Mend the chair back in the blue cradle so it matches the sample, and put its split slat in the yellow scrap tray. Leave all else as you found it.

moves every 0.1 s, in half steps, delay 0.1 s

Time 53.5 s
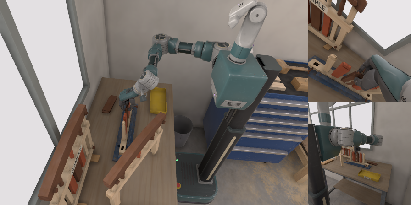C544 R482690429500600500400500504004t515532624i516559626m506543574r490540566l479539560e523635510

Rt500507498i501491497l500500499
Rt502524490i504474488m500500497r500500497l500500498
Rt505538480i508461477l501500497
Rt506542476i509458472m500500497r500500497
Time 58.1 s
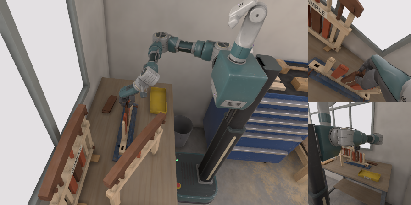C544 R482685429500600500400500503000t515536623i516558625m507545563r490543556l478542551e523633510

R541476498
R557480506498500499500
R569490519494502495500
R565500545487504489500t508540477e535506569
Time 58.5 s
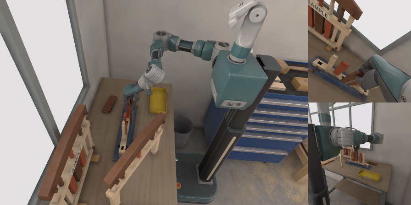C544 R489681430500600499400500503000t515536623i516558625m507545563r490543556l478542551e524631512

R554508571481504484500e558508595
R541514594478506482500e583514617
R536520603475506479500e604516623
R535520605473506478500e619506617
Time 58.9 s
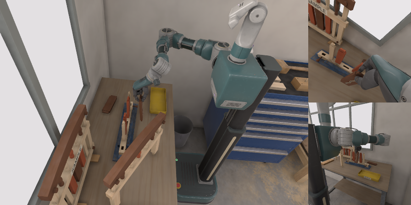C544 R500682443509599487401509506000t515536623i516558625m507545563r490543556l478542551e535634529

R538520604473506478500
R535520605472506480500
R535520605472506480500
R533522604472506480500
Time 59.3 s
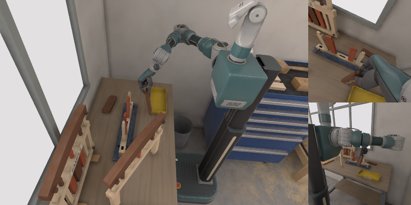C544 R508686464522592468404525507000t515536623i516558625m507545563r490543556l478542551e560634551

R534526597474506480500
R527538580479506483500
R522550560486504488500
R513558538493502492500
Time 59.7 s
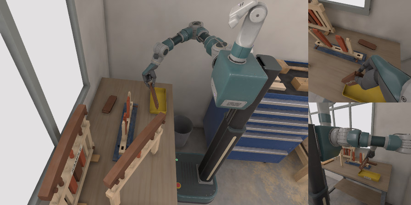C544 R514690481531583453408538505000t515536623i516558625m507545563r490543556l478542551e583631560

R510560525
R510552525505498498500
R514544536509496500500
R517538546512494499500
